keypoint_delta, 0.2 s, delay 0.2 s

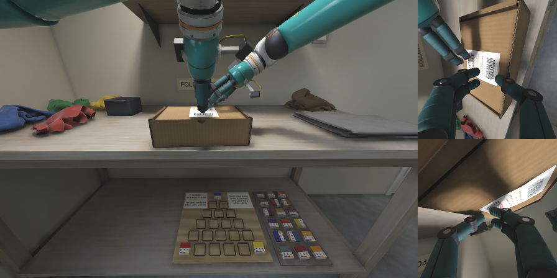R 6 69 463, -75 65 8, -35 -29 -89, 10, tips 0 -14 145, 12 12 146, -12 14 147. L -15 47 346, -2 76 65, 3 65 -76, 26, tips 0 22 145, 12 -21 147, -12 -21 147. Base. Camera 963, 0 39 92, 100 0 0

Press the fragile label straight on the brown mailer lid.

R501508502510508517496497484t500483504i500503501m500500500 L499494492499502496499497503t500500500i500500500m500500500 B500500500
